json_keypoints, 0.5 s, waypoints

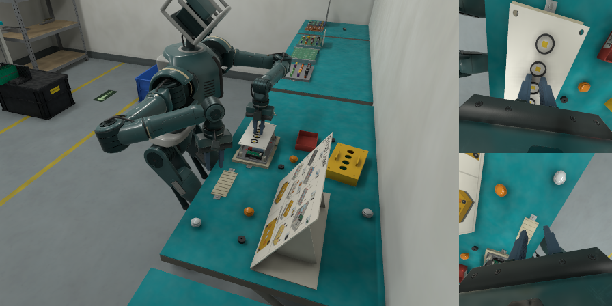R 272 -384 167, 1 0 -100, -79 -62 -1, 33. L 332 -7 97, 0 -1 -100, 100 0 0, 16. Base. Camera 588 -1199 826, -25 78 -57, 95 32 2
{"right": {"points": [270.8, -383.8, 286.9, 292.7, -367.3, 167.1, 251.1, -399.8, 166.6]}, "left": {"points": [331.8, -6.4, 217.1, 349.8, -7.1, 97.1, 313.5, -7.1, 97.1]}, "base": [0.0, 0.0, 0.000]}

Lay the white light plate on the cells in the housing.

{"right": {"points": [270.8, -383.8, 287.5, 292.6, -367.5, 167.7, 250.9, -400.0, 167.4]}, "left": {"points": [333.2, -6.5, 207.8, 343.5, -6.8, 87.8, 323.5, -6.8, 87.7]}, "base": [0.1, 0.0, 0.000]}
